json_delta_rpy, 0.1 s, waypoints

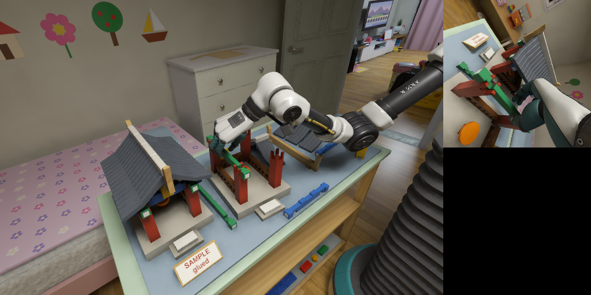R 594 -431 181, 6 -45 -89, 100 8 3, 24, tips 15 27 124, 24 66 125, 7 67 125, -10 40 62, -22 40 56. Base. Camera 807 64 545, -32 -77 -55, -91 42 -7

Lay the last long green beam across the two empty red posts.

{"arm": {"position": {"x": 4.2, "y": 12.6, "z": 17.0}, "rotation": {"roll": 0.5, "pitch": -0.1, "yaw": -0.4}, "grip": 0.26, "thumb": {"thumb_x": 0.0, "thumb_y": -0.3, "thumb_z": 0.0}, "index": {"index_x": 0.4, "index_y": 0.9, "index_z": 0.0}, "middle": {"middle_x": 0.0, "middle_y": 0.7, "middle_z": 0.0}, "ring": {"ring_x": 0.0, "ring_y": -0.3, "ring_z": 2.4}, "little": {"little_x": 0.3, "little_y": -0.3, "little_z": 1.8}}, "base": {"forward": 0.2, "left": 0.1, "turn_left": 0.0}}
